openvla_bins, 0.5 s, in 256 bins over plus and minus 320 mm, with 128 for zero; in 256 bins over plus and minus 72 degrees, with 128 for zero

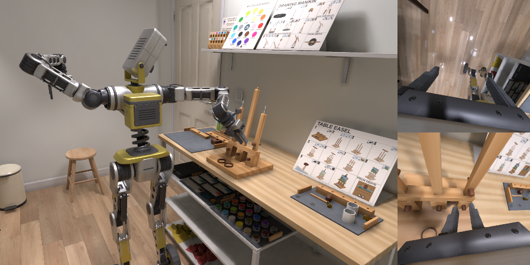R 230 45 1404, 60 73 32, 61 -16 -78, 25. L -794 -211 1590, -3 96 29, 84 -13 52, 110. Base. Camera 612, 3 -96 -29

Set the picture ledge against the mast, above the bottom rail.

84 127 167 120 88 160 201 128 128 128 128 128 128 255 128 128 128
